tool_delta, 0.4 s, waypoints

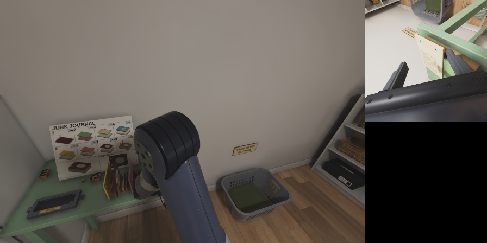R -16 603 447, 56 60 58, -53 79 -31, 82. Base. Camera 696, 0 53 85, 100 0 0

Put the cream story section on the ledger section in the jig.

R481474544435521521528 B500500500
